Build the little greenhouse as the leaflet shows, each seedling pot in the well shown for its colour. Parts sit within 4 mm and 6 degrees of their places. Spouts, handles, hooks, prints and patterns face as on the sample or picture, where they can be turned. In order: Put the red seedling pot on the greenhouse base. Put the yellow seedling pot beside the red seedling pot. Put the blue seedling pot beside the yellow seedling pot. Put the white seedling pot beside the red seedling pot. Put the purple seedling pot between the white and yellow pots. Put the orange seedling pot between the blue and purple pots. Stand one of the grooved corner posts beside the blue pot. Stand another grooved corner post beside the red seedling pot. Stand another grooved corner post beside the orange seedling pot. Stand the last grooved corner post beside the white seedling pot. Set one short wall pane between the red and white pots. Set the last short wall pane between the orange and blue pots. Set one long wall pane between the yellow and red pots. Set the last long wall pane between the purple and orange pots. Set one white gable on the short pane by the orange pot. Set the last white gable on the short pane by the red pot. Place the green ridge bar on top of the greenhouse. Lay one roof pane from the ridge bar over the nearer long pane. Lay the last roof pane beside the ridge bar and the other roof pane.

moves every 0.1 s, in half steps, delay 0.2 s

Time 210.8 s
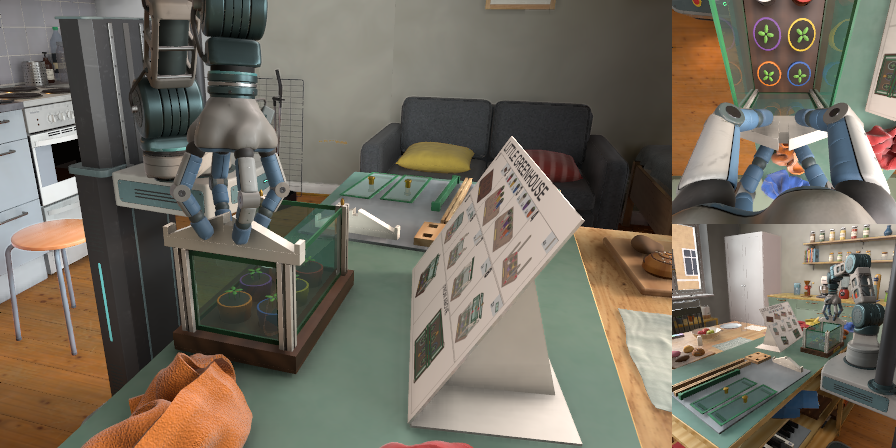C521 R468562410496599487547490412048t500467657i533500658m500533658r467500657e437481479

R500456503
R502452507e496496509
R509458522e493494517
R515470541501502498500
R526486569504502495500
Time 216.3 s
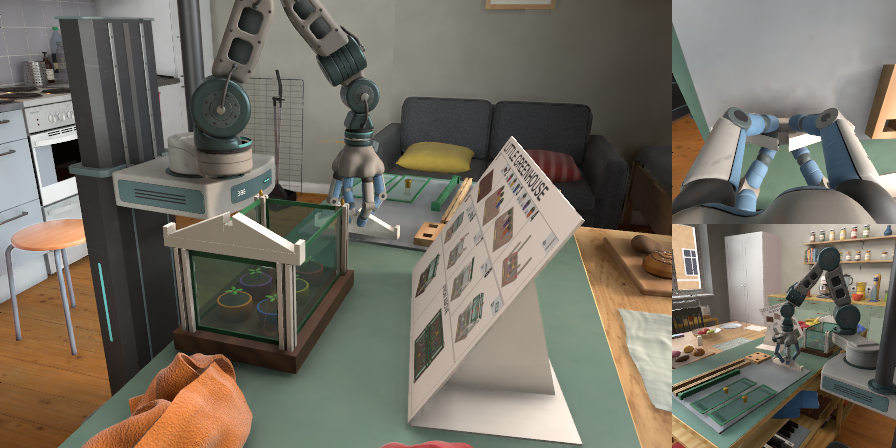C521 R512600526500600500538500407026t500478656i522500657m500523657r477500657e469477517

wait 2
R500484500
R498466496
R493448482
R485436467
R476428445500498500500
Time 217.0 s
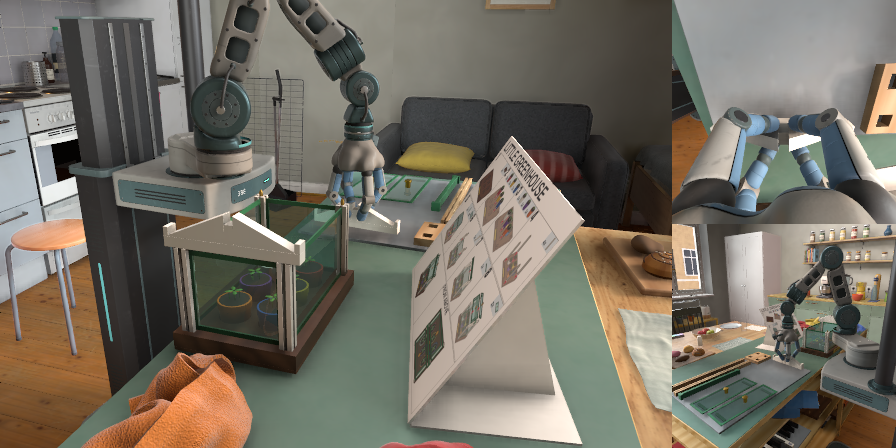C521 R512595525500600500538500407025t500478656i522500657m500522657r477500656e466476516

R469428430499496502500
R464430421499496502500
R463434418499496502500
R462438413500494500500
R461442412500494500500
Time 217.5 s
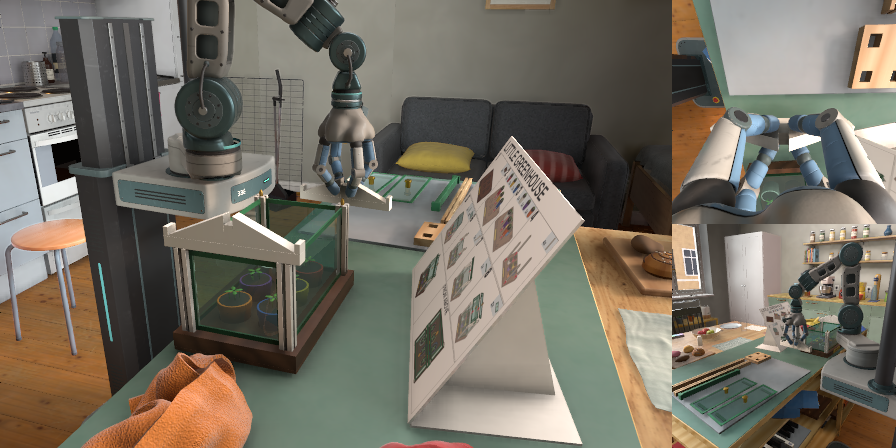C521 R506579511500600500540500408025t500478656i522500657m500522657r477500656e446473510

R460442409499496502500e449500488
R460444409499496502500
R459448408499496502500
R460452409499496502500
R463464418499496502500t500517492
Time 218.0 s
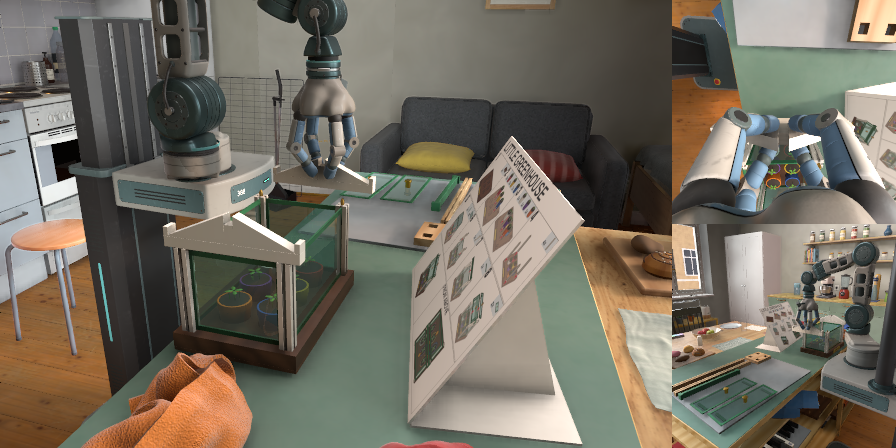C521 R494562485500600500544500410025t500478656i522500657m500522657r477500656e430473507

R469478430
R478498452
R489510472
R495512489
hold
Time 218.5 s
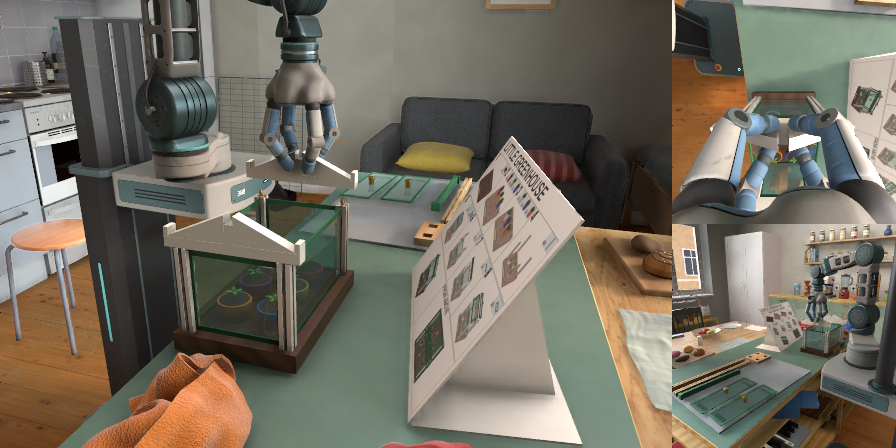C521 R486556468500600500546500411025t500478656i522500657m500522657r477500656e427473505

R500500500
hold
hold
R502510501
R504518501
R503520500
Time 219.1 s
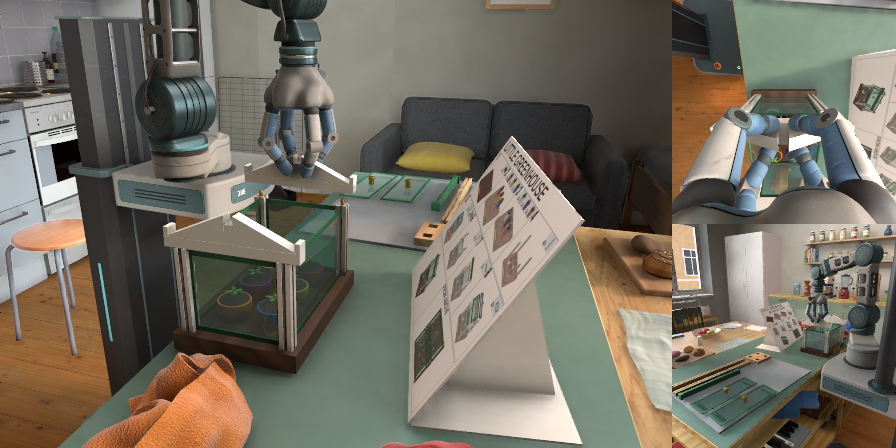C521 R486557467500600500546500411025t500478656i522500657m500522657r477500656e427473504

R500516500
R500514500
R500514500
R500512500
R498510499
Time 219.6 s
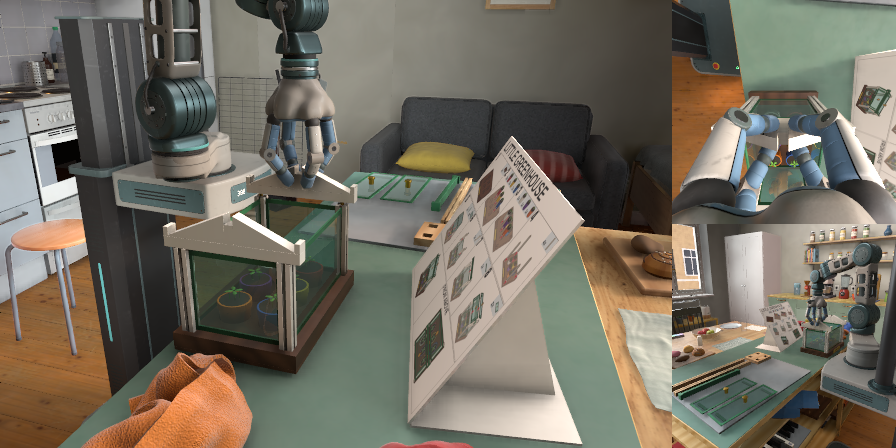C521 R486562467500600500546500411025t500478656i522500657m500522657r477500656e429473503

R498506499
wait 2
Rt500508496i484500492m500484492r514500493
Rt500499500i500500501m500501500r499500500
Rt500498500i502500500m500502500r498500500
Rt500496500i504500500m500504500r496500500
Rt500492500i509500499m500508500r492500500
Rt500491500i510500499m500509499r491500500
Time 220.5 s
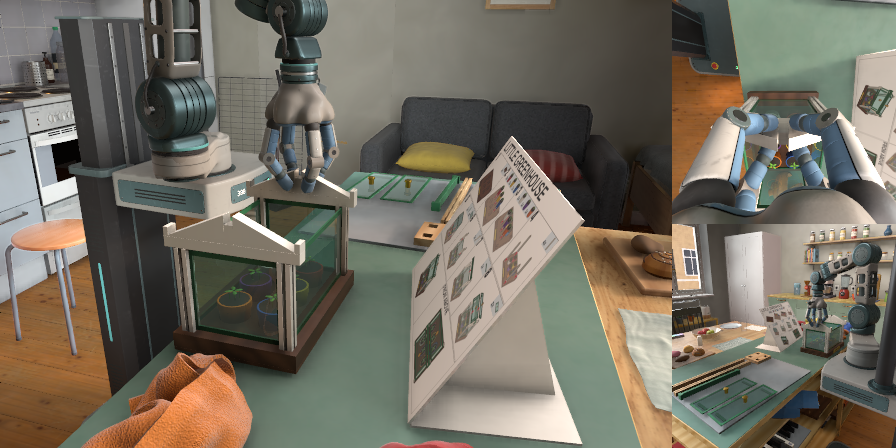C521 R486563467500600500546500411030t500476656i524500658m500525657r475500657e429473503

Rt500493501m500506500r494500501
R500500500t500498501i503500500r498500501
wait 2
Rm500499500
Ri499500500
hold
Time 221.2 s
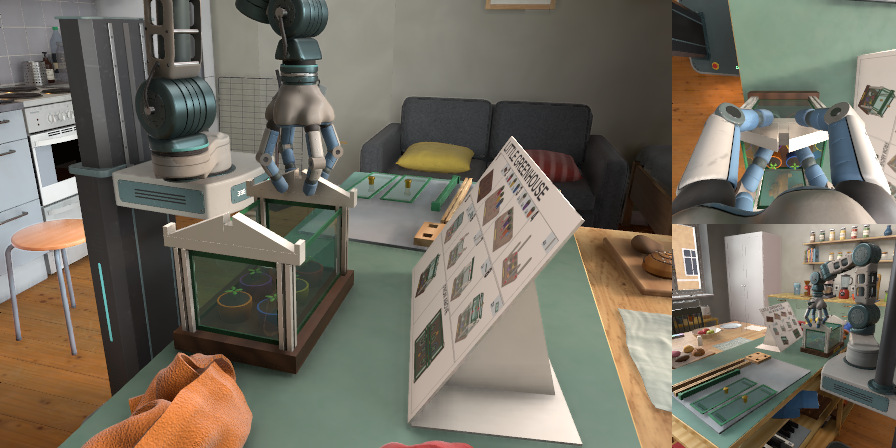C521 R486563466500600500546500411046t500468657i533500657m500532657r467500658e429473503

R500498500
R500484500
R500468500
R500452503
R504446508500498500500t500505500i496500500m500496500r506500500
R516452522500494500500
R529462541500490500500t500505500i496500500m500496500r506500500
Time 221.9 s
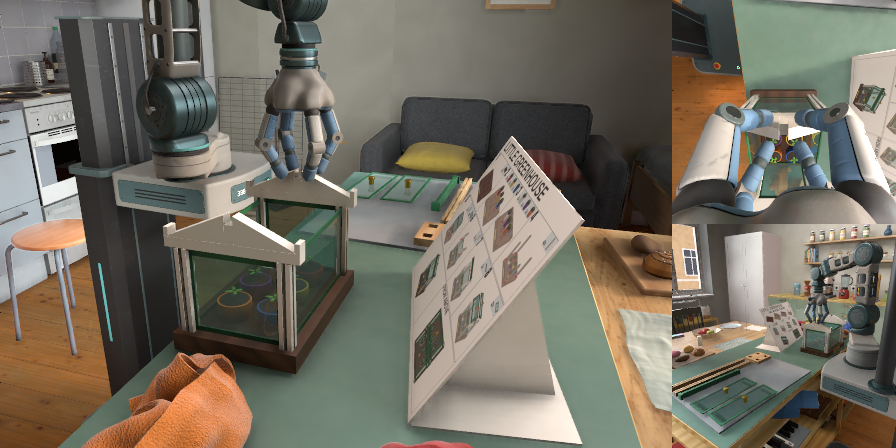C521 R486558467500600500546500411046t500468657i532500657m500532657r467500658e428473504

R544478565500484500500t500504500i496500500m500496500
R554490582498480499500t500502500i498500500m500498500r503500499
R561502592498476499500t500508497i489500496m500488496r513500495e520500500
R563510596500474497500t500503499i496500499m500496499r506500498
R563516596501472498500t500508497i489500495m500489495r512500495
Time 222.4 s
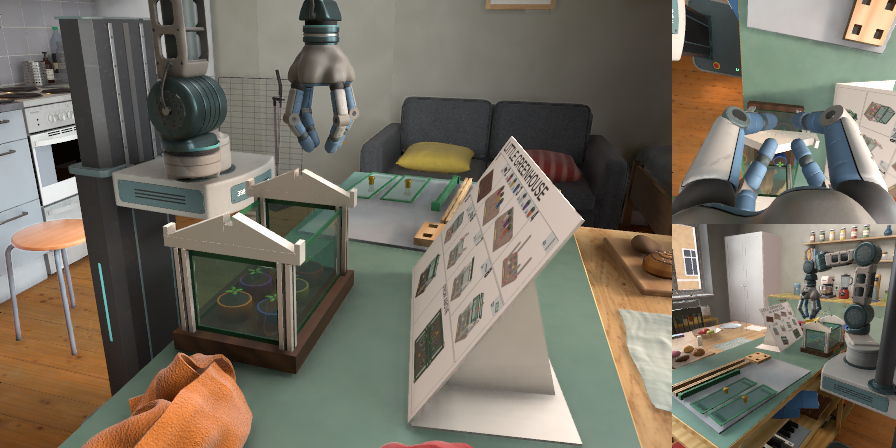C521 R496549482501600498557498418033t500475657i527500657m500527657r475500657e428473507

R563520596501470498500t500496501i503500502m500504502r494500502
R566522596500468497500t500496502
R563524593500466497500
R562524595500466497500t500498501
R565526595500464497500i502500501r498500501
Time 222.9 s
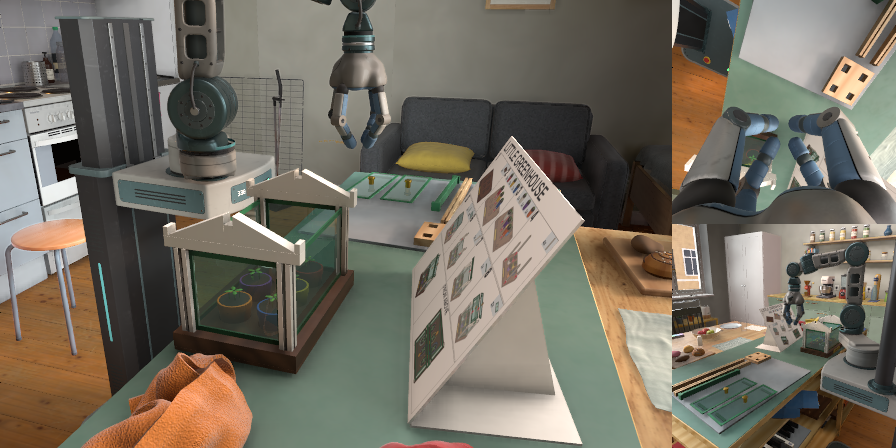C521 R513554507502600498577497436028t500476657i523500656m500523656r478500656e439473508

R565526595499464494500
R563528593501464496500
R563528593500464497500
R564530592498462496500
R564530592498462496500
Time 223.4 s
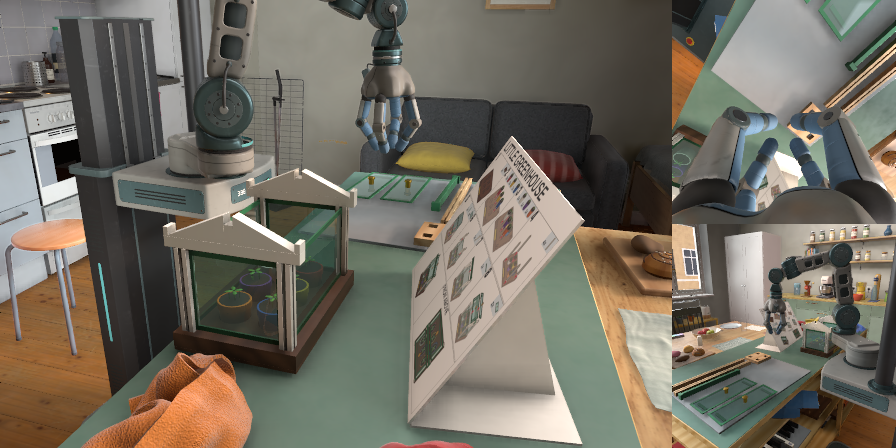C521 R528560529505600498592495461031t500475657i525500657m500525657r475500657e457474515

R562532591499464494500
R562534591501464496500
R562534591500466497500
R564534592498466496500e569536558
R565536590498468496500
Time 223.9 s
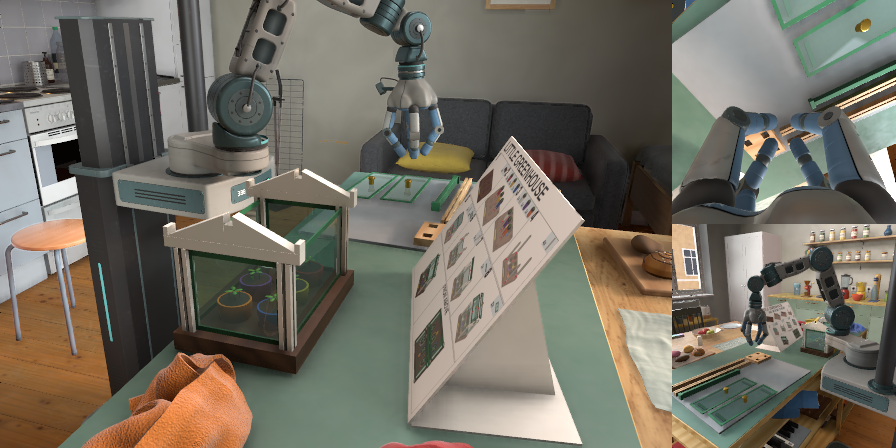C521 R547569556508600499600492497031t500475657i525500658m500525657r475500657e477478528

R562538588499470494500
R562540588499472494500
R562542588500474497500
R560546584500476497500
R554552575500480497500
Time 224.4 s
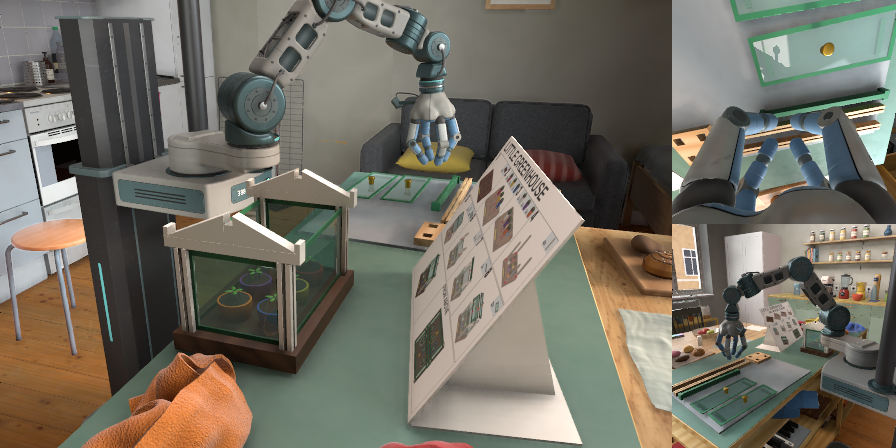C521 R562578577510599500597490523031t500475657i525500658m500525657r475500657e495489545

R544554562501484496500
R529548539501490496500
R517538517500494497500
R506520505
R502506501
